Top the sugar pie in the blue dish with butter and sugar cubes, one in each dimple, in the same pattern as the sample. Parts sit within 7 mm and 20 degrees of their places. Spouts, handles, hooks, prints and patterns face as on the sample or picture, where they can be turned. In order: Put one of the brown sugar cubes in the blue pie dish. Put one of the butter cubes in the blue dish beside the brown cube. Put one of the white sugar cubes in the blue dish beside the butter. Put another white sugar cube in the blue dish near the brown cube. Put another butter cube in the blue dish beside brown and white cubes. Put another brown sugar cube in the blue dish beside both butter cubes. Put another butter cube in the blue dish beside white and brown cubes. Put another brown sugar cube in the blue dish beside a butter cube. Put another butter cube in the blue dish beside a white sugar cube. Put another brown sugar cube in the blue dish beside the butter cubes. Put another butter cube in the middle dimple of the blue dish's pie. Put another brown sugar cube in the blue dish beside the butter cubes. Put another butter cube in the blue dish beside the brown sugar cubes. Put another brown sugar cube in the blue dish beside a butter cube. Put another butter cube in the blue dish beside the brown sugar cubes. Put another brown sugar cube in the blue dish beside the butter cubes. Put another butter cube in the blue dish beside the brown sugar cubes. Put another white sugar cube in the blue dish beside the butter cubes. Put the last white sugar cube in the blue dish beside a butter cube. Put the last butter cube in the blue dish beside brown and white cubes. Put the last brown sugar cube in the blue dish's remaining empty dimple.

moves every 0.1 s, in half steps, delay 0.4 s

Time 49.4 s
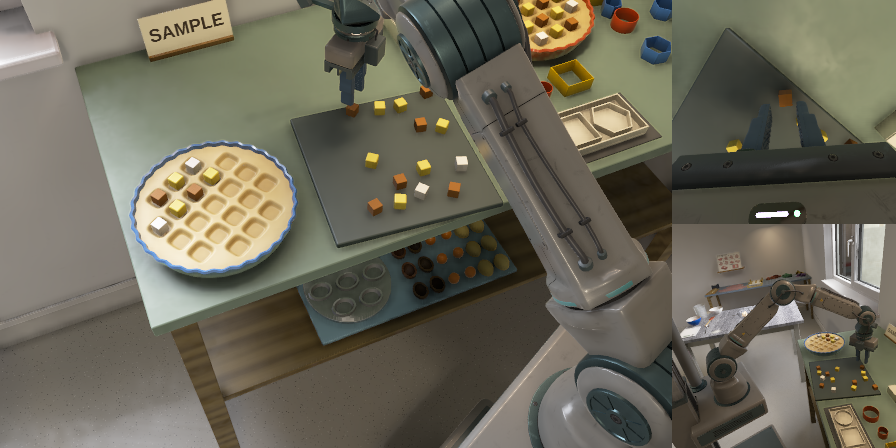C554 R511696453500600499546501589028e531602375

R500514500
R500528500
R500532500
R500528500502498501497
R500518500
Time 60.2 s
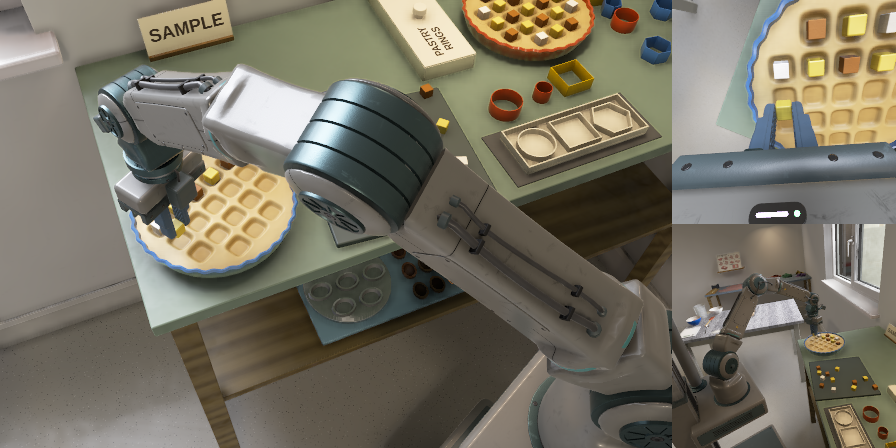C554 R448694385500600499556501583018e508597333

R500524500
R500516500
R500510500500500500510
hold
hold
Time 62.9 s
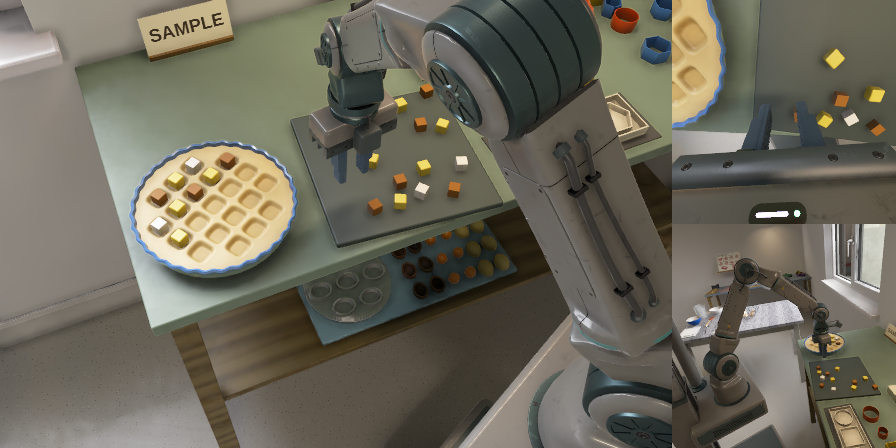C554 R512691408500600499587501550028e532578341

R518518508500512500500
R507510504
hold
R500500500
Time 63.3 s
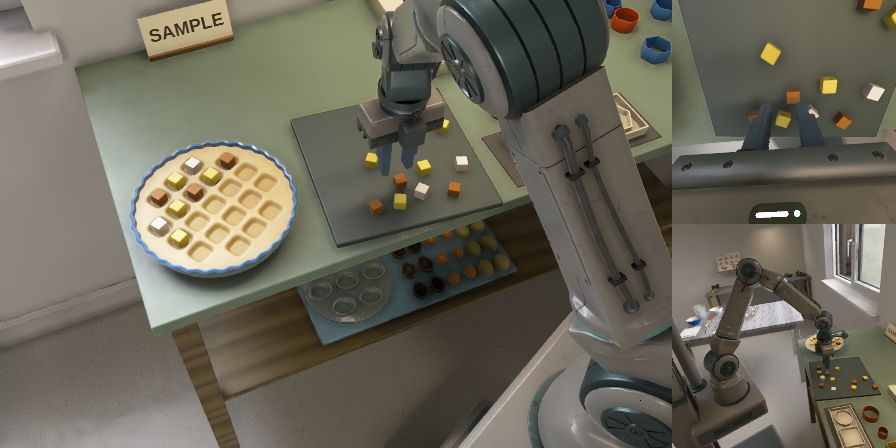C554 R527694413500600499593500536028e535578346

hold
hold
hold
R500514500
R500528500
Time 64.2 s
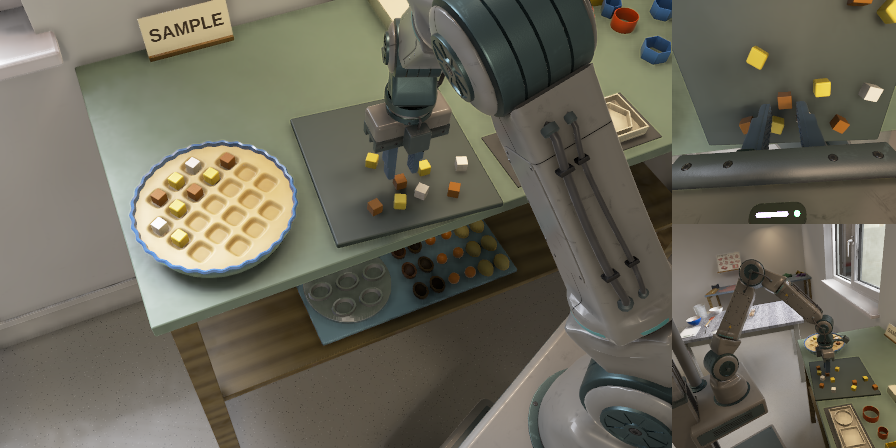C554 R528698413500600499594500533028e534580349

hold
hold
R498500499500500500497
hold
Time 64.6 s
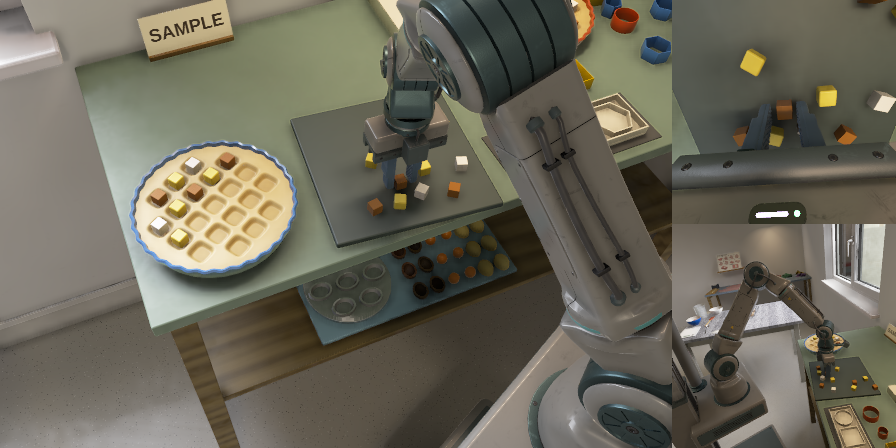C554 R528703414500600499594500534028e532582352

R500500500500500500497
hold
R500498500500500500497
hold
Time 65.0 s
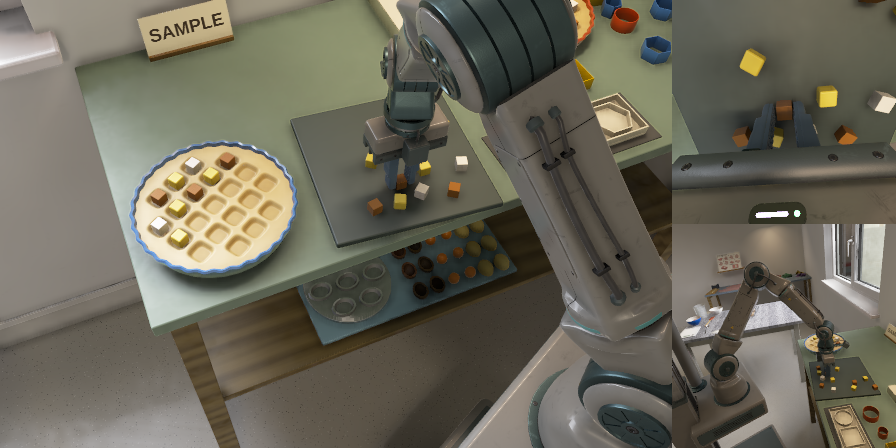C554 R528704413500600499594500534021e532583352

R500500500
R502498501
R500488500
R500474500
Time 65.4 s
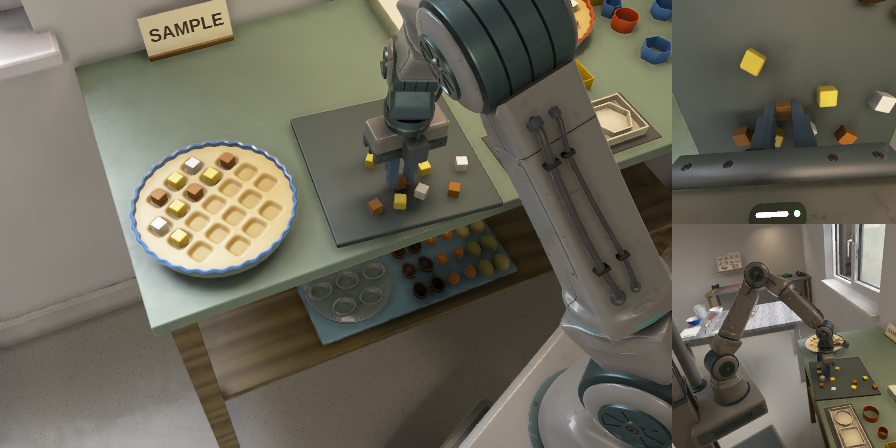C554 R528703413500600499594500534017e532583352

R495460497502494501500
R484450496500488500500
R455452487500484500500
R426460480500480500500
R403472474500478500500
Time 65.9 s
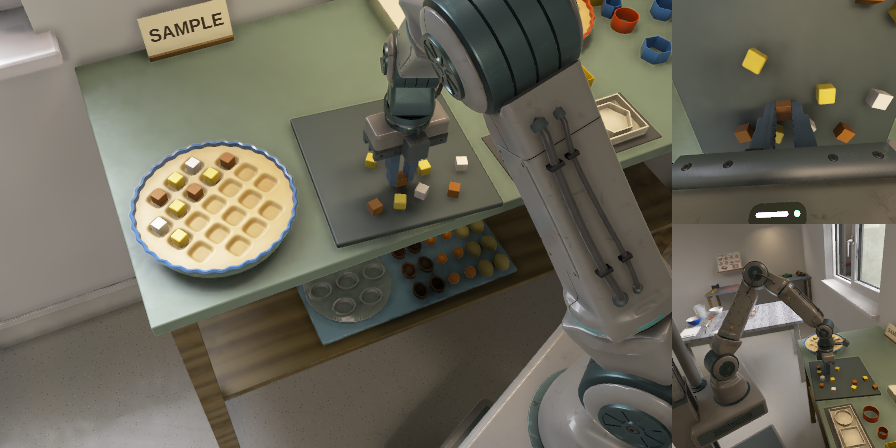C554 R528702414500600499594500534017e533581351

R393482471500480500500
R388492471500480500500e461518476
R388494471500480500500e457522479
R388498471500480500500
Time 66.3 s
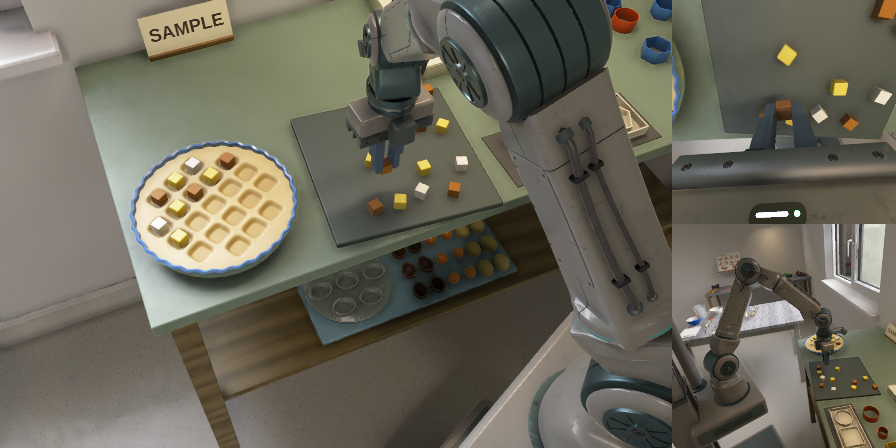C554 R519691411500600499590500544017e535578344

R389500469499480502500
R389504469499478502500
R391506470500478500500
R398508474500480500500
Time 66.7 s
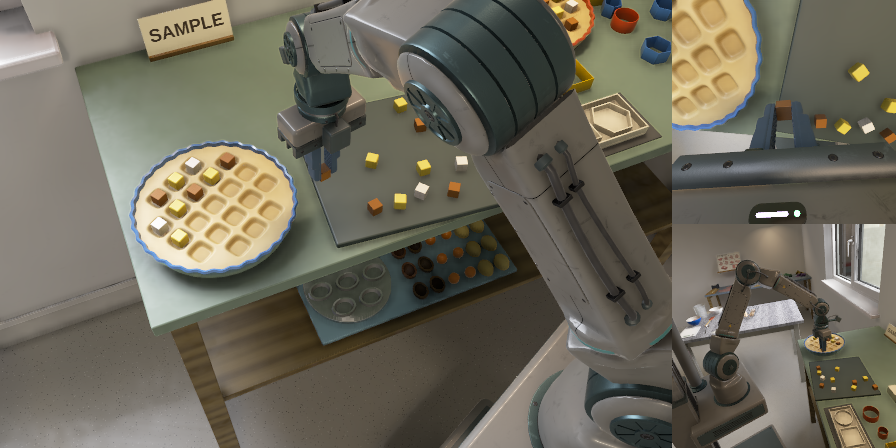C554 R496688405501600499582500557017e527581339

R411510476499480502500
R428514481501480503500
R444516485502480501500
R465518490500484500500
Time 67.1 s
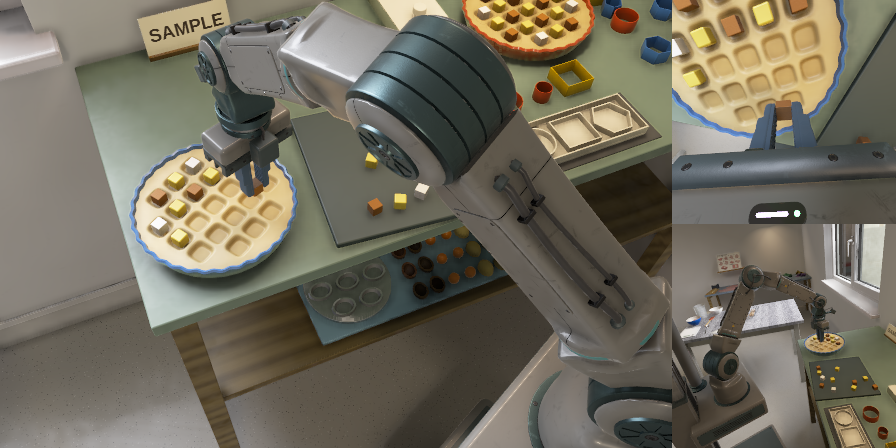C554 R472689398501600499572500570017e518588337

R482516495499488502500
R494510499
hold
R502500501500500500500
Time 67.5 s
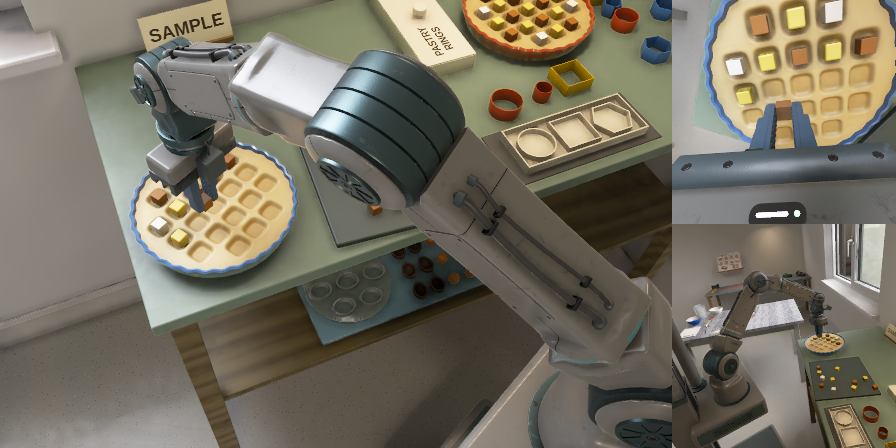C554 R456692394501600500561500579017e511595338

hold
hold
R500500500
R500508500e494506494
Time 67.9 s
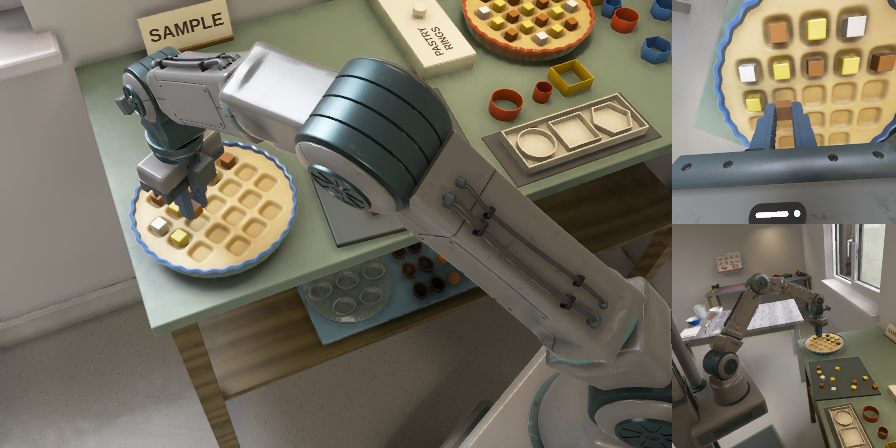C554 R454694393500600499556501583017e510596338

R500520500
R500528500
R502526501
R502520501
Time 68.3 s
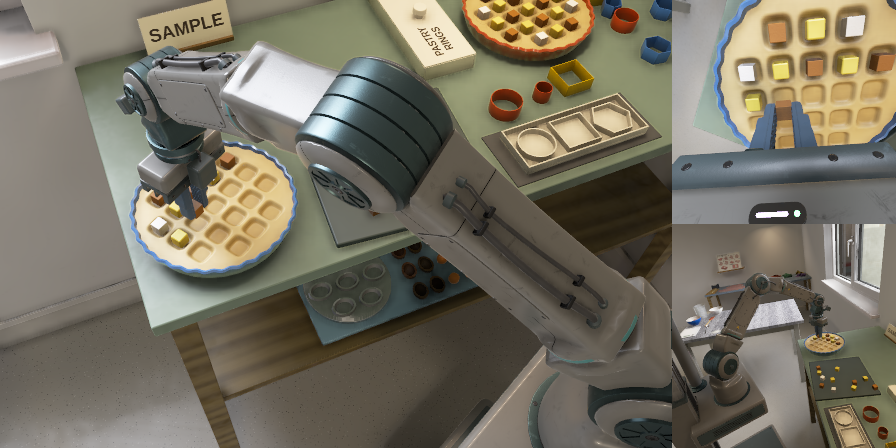C554 R454694393500600499556501583017e510596338

R500512500
R498506499500500500511
hold
hold
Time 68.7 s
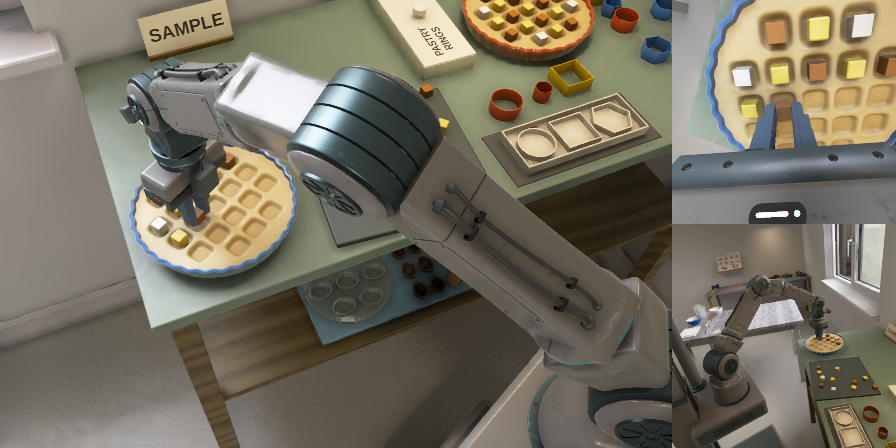C554 R454699394500600499556501583017e508599338

hold
hold
hold
R502484501
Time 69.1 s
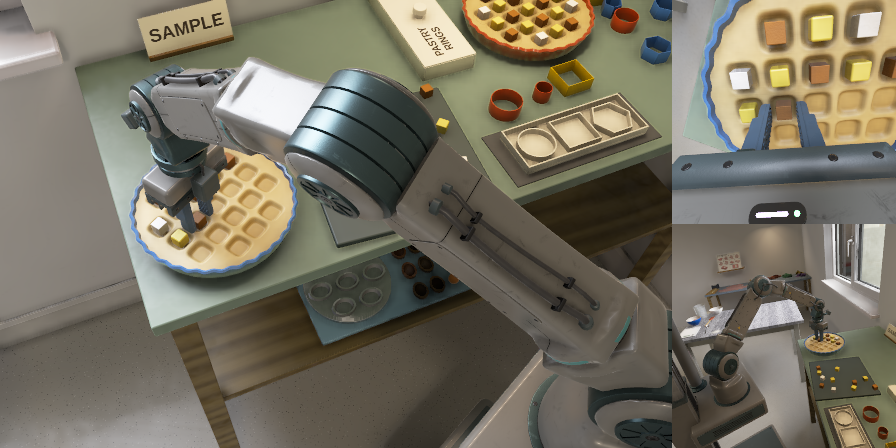C554 R454701393500600499556501583028e507599339

R504468502
R518458508500496500500
R540460518500492500500
R567466532500490500500
R586476543500490500500
R599486548500488500500
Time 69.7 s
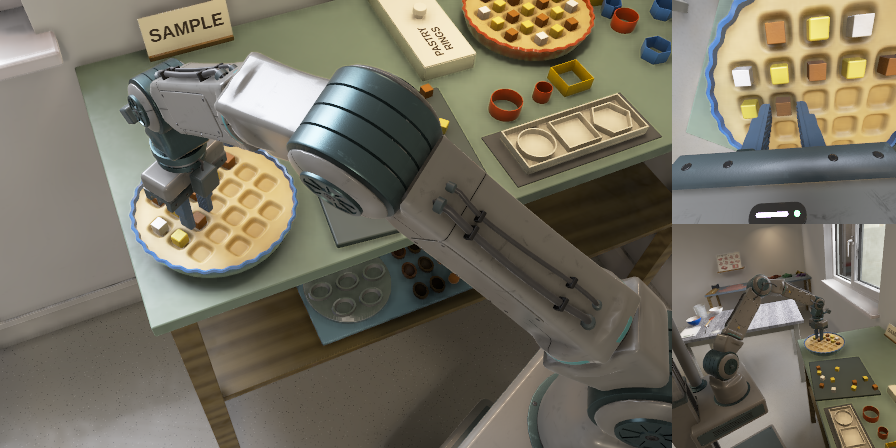C554 R454698394500600499556501583028e509598338

R603492550501488498500e543470521
R605496551501488498500e540474522
R605500551500488500500e541478525
R606502552500488500500
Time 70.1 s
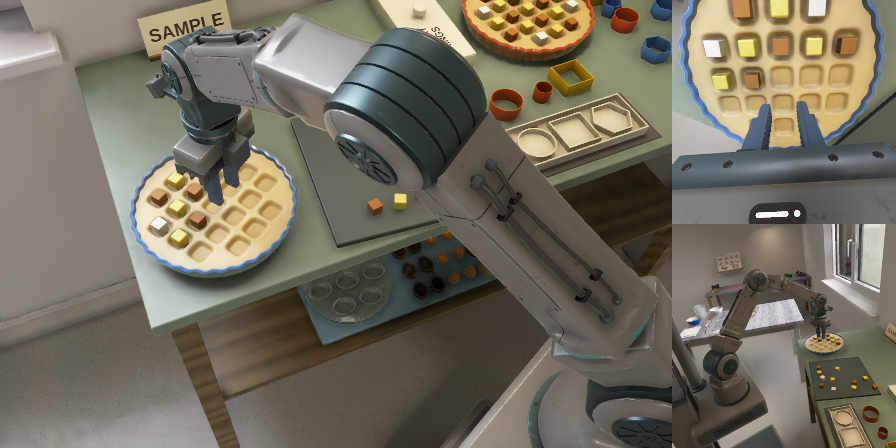C554 R467691400500600499551501586028e517590341

R603504550501488498500
R596508546501488498500
R587512541500488500500
R573516533500488500500
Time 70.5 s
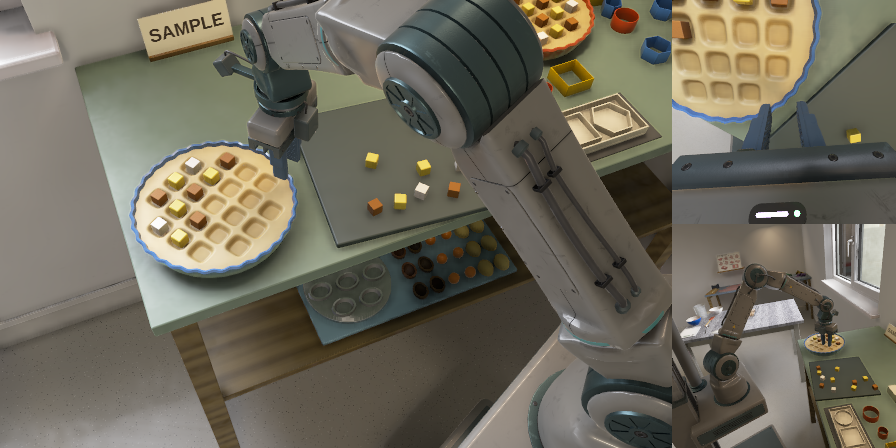C554 R489690410500600499542501591028e526584346

R554520525500490500500
R533522516501492498500
R516520509501494498500
R504510502500496500500
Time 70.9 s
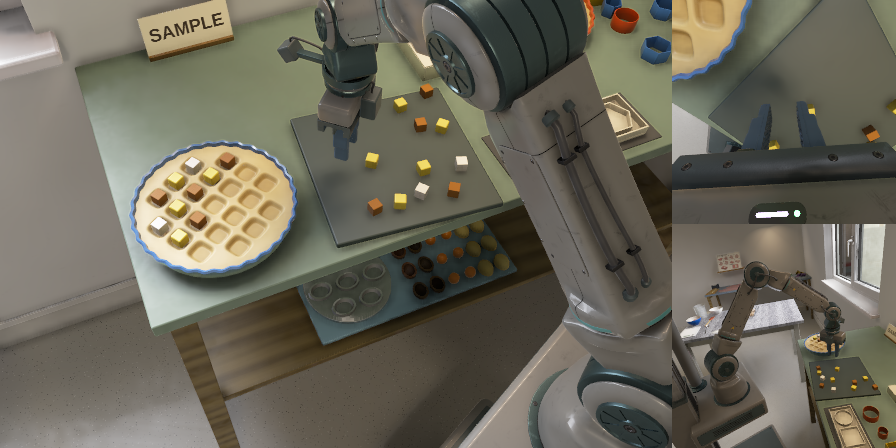C554 R510691420500600499534501594028e535582353

hold
hold
R500500500
R502502501
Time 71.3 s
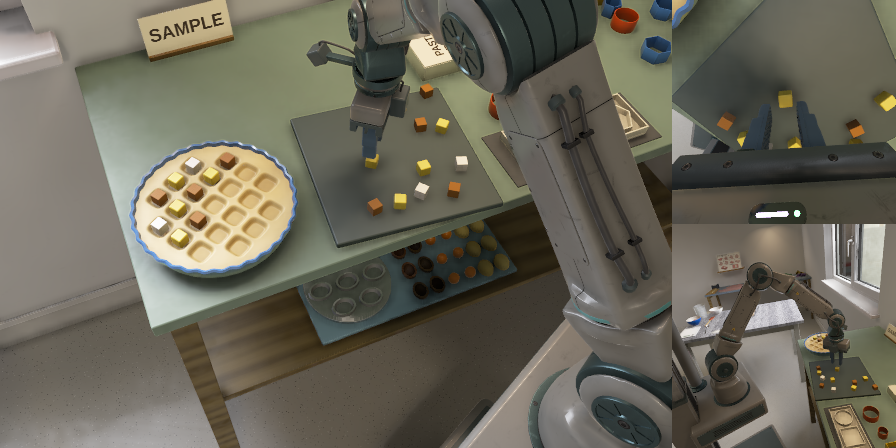C554 R518696424500600500528500596028e537583357

R502514501
R502528501500498500500
R502532501
R502528501500500500497
R500518500500500500496
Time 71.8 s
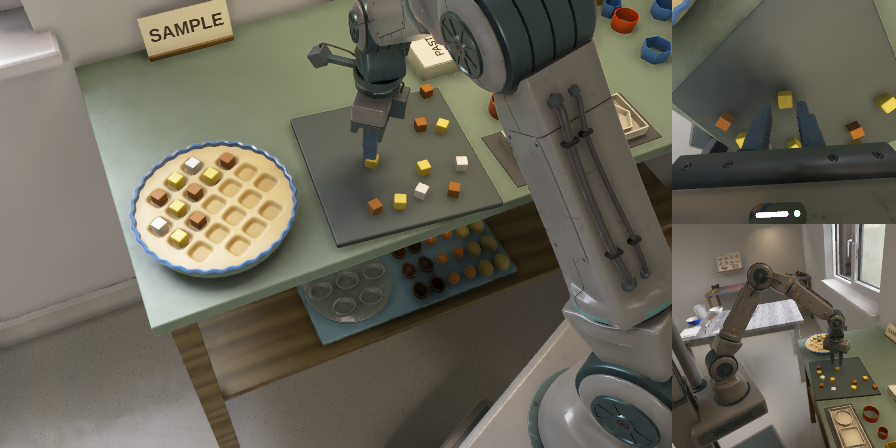C554 R518696424500600499527501596028e537583358

R498510499
R500504500500500500497
hold
R500500500500500500497
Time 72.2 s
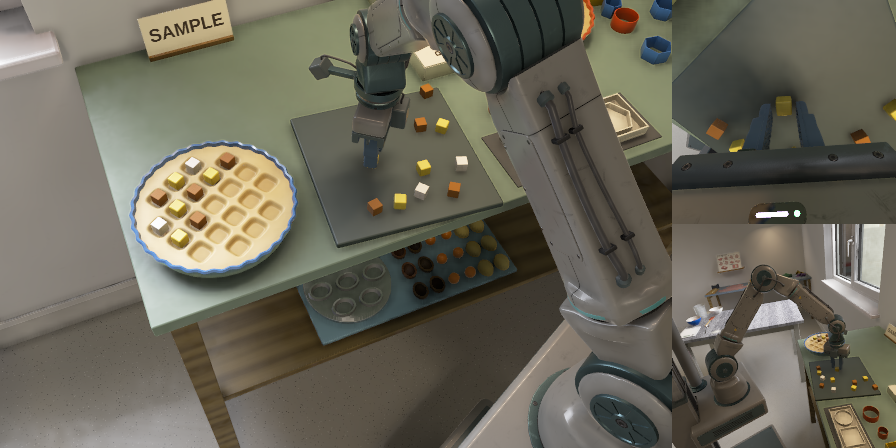C554 R518702424500600499527501596025e536585360

hold
R500498500500500500497
R500488500
R500474500
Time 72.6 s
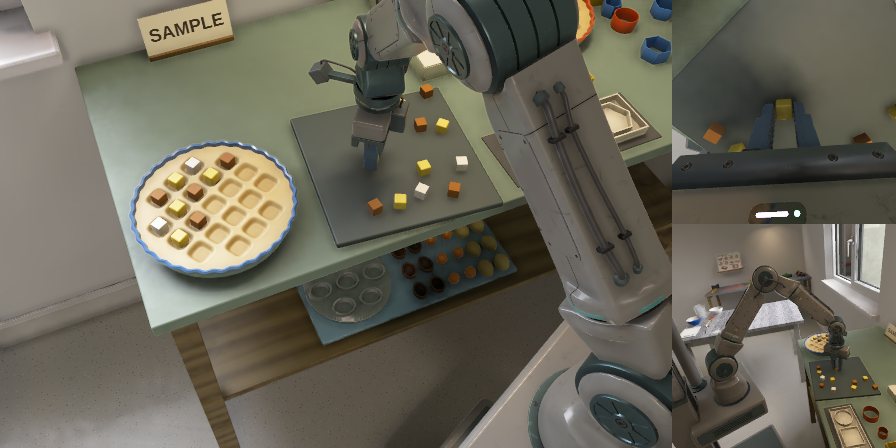C554 R518703424500600499526501596021e535586361

R496460498500504500496
R487450495500506500509e500482470
R460450485500510500500
R433458472500512500500
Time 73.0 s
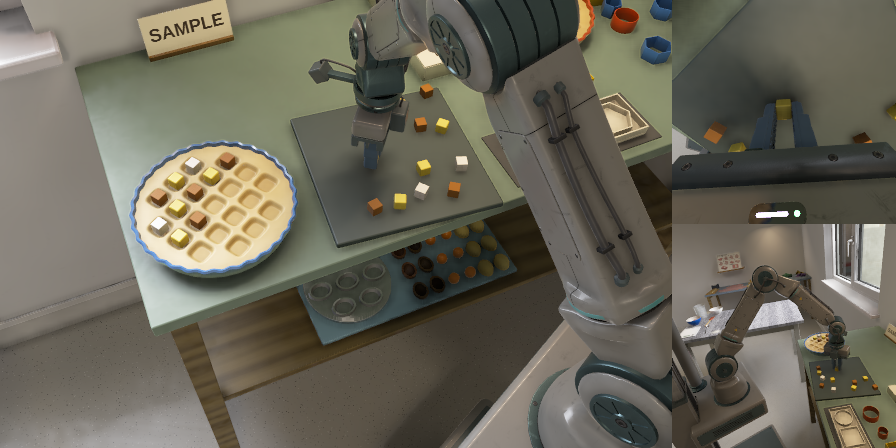C554 R518702424500600499526501596017e536586361

R410472464500512500500
R399482460500512500500
R392492459498512499500
R391496458500512500500
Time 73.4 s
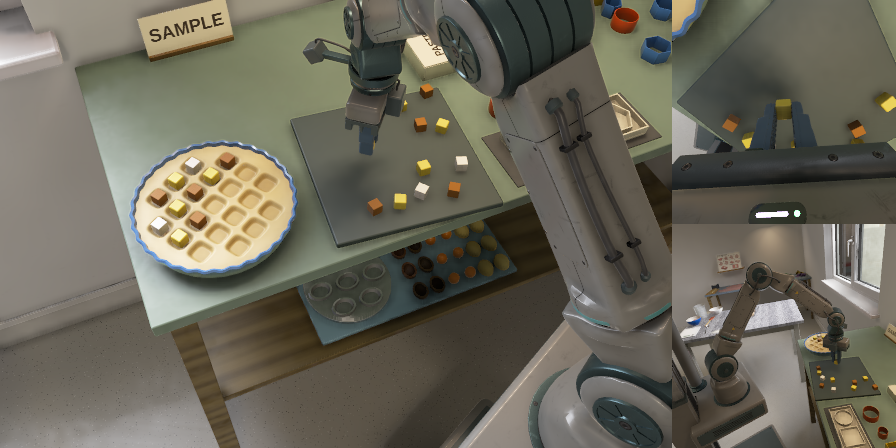C554 R514693423500600499531501595017e536582355

R391502458500512500500
R393504457499512502500e449530477
R404508463499512502500
R415510467500512500500
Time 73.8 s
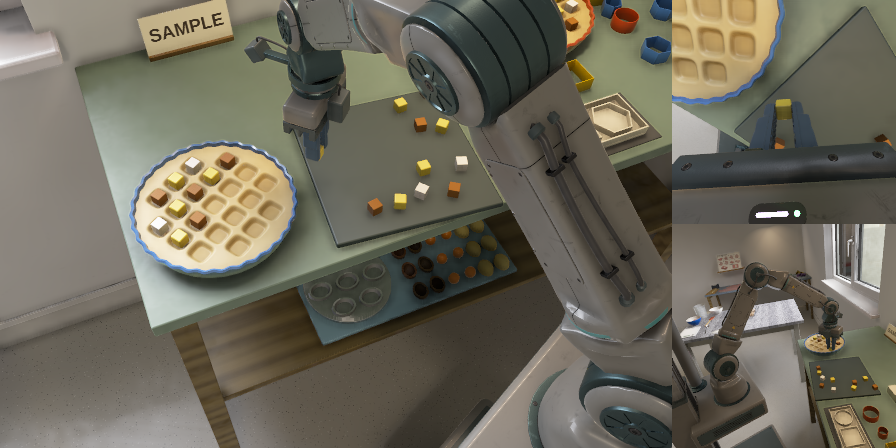C554 R494688415501600499539500592017e528584348

R434516475500512500500
R449518481499512502500
R470518488499510502500
R485516494502506501500
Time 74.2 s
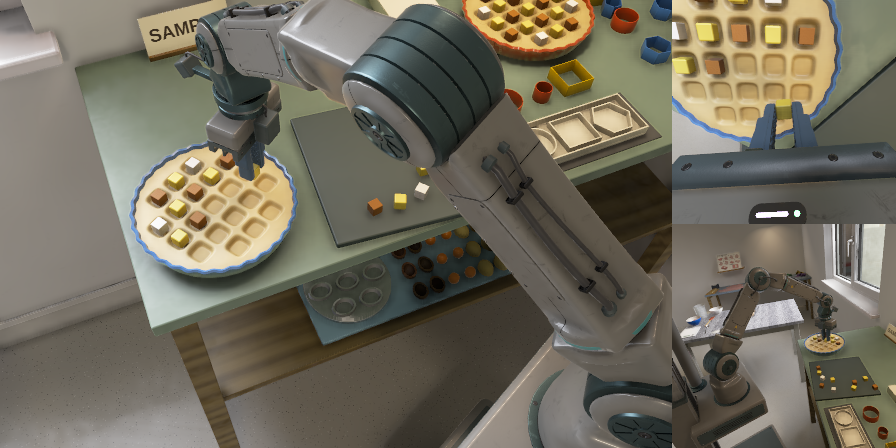C554 R474689407501600499546501589017e518590344

R495510497502504501500
hold
hold
hold
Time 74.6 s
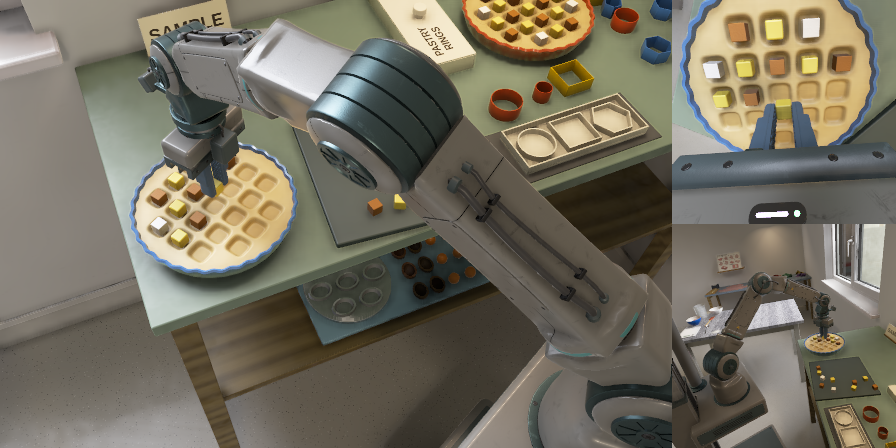C554 R460693402501600499555501584017e512596342

R500514500
R500526500
R500530500
R500524500
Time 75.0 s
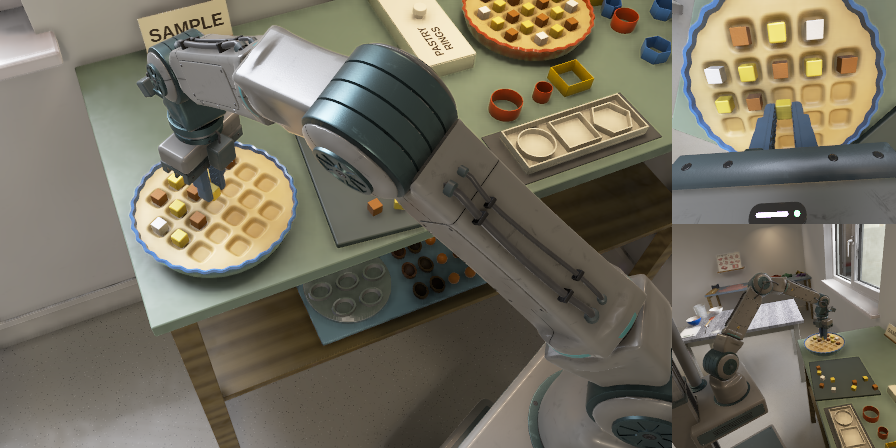C554 R459694401500600500556500583017e511596342

R500516500
R500508500500500500510
hold
hold
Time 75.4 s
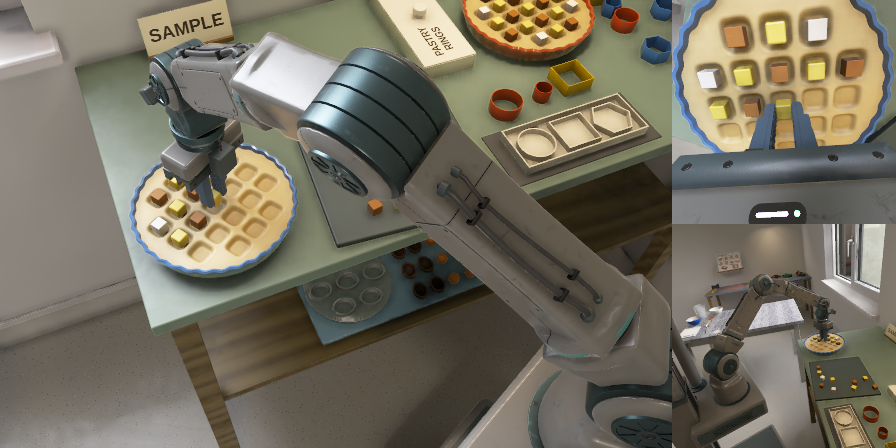C554 R459698401500600499556500583017e510598343

R500500500
hold
hold
R500482500
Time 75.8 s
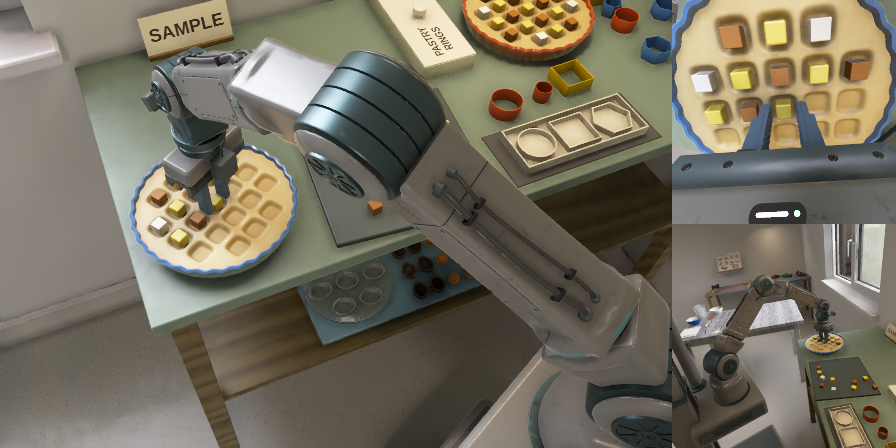C554 R459701401500600500556500583027e509599343

R505466503500498500500
R528458515500492500500
R554462530500484500500
R580472542500480500500e540468518
R594482549500476500500e545470522
R601490553500474500500e545472530
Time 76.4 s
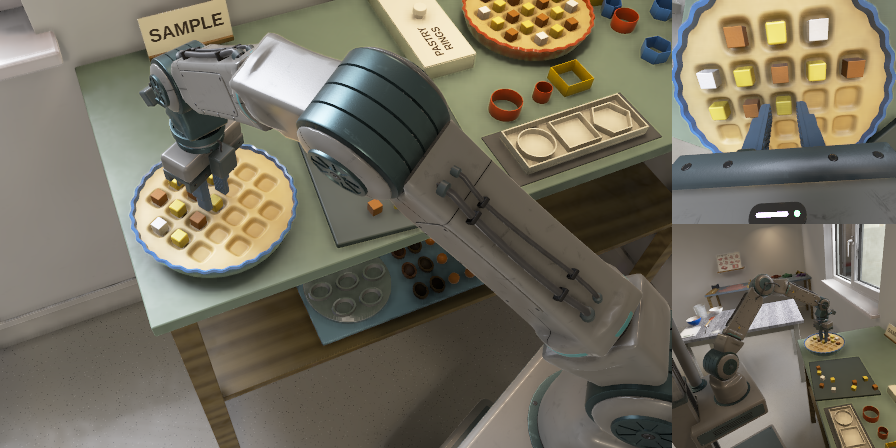C554 R459698401500600499556500583027e510597343

R602492556500474500500
R603496554500474500500
R603498554501474498500
R603498554501474498500
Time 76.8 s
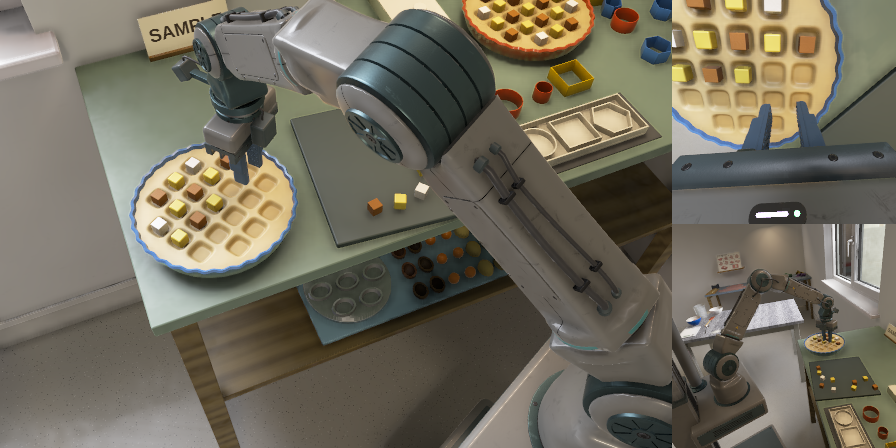C554 R475691409500600499544500590027e519590346

R603500554500474500500
R602502556500476500500
R602506556501476498500
R601508553501474498500e536506538
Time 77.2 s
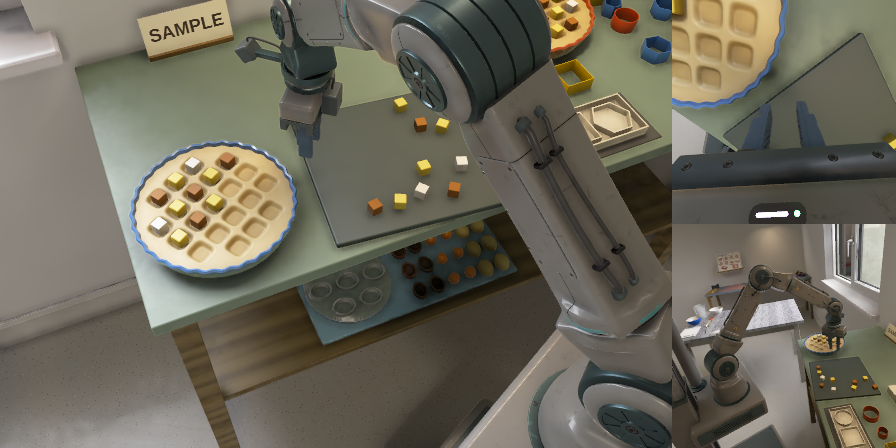C554 R497690421500600499525501597027e529585354

R597512551500474500500
R583516544500474500500
R566518534500474500500
R540520522501480498500
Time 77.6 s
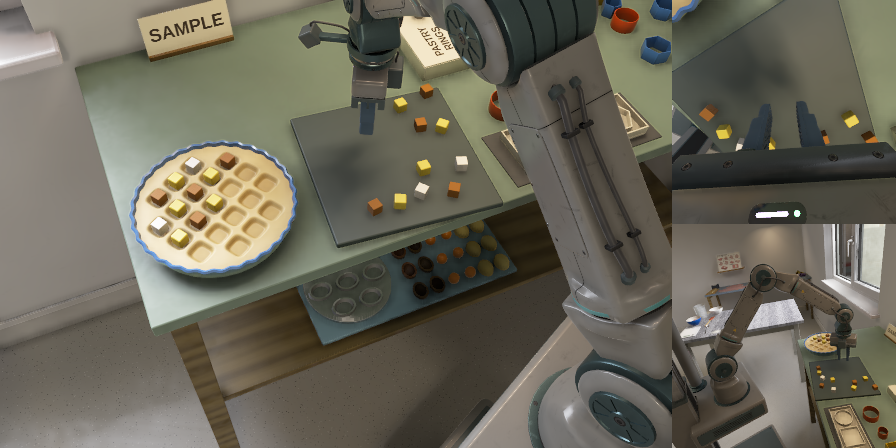C554 R518690433500600499507501600027e539584362

R521520512501486498500
R507512504500492500500
hold
hold
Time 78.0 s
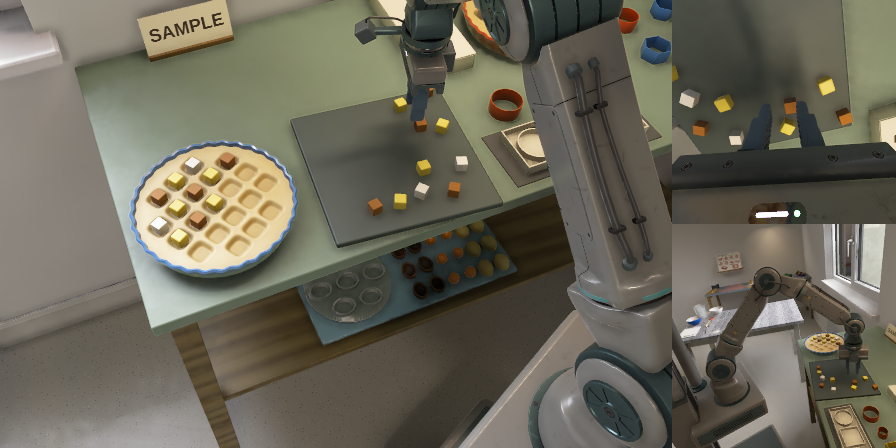C554 R536694442500600499487501599027e547586370

hold
hold
R497514501500498500500
R495528502
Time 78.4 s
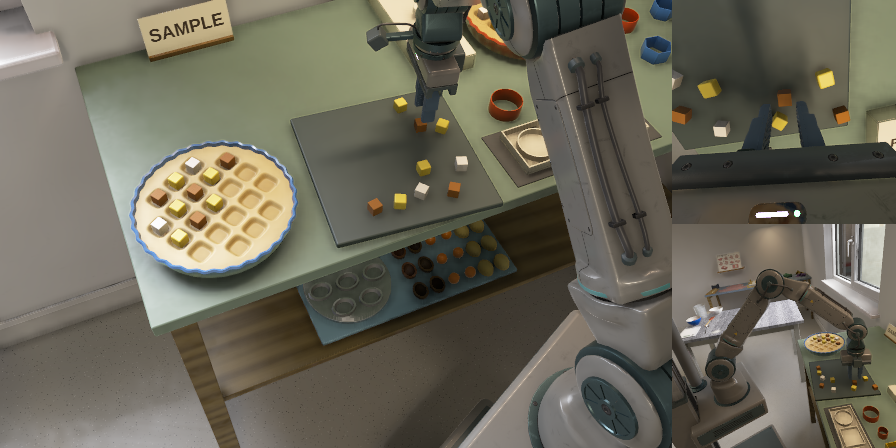C554 R539696444500600499480501598027e548587372

R496534500
R498528499500500500497
R500518500
R502510501500500500497
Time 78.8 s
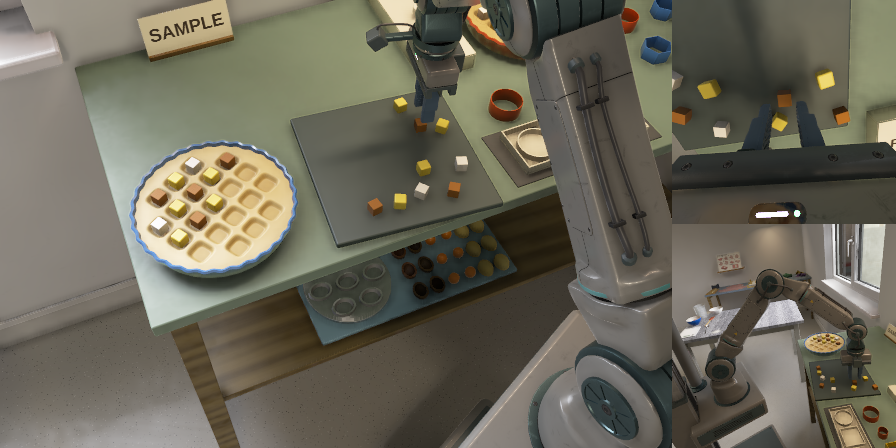C554 R539697444500600499480501598027e548588373

hold
R500500500500500500497
hold
R500500500500500500497
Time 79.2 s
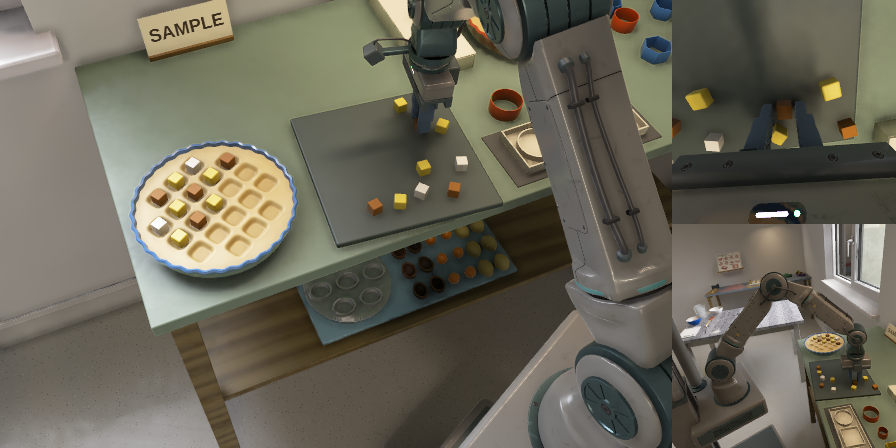C554 R538703444500600499479501598024e547590375

hold
R501496498
R500486500
R498472499
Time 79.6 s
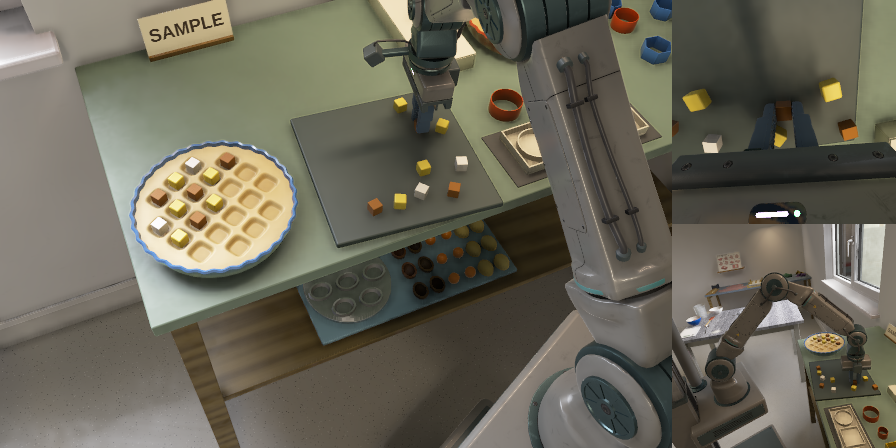C554 R538704444500600499479501598018e547591376

R491456495500506500500
R478446490500516500500
R449452477500522500500
R420464463500524500500e461486455
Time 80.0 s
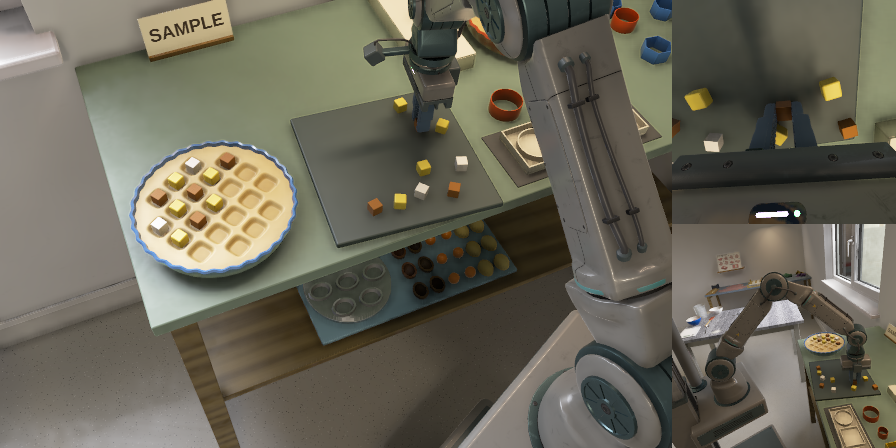C554 R538702444500600499479501598017e547590375

R402476453500526500500
R397484450500526500500
R396490452500526500500
R395496451500526500500
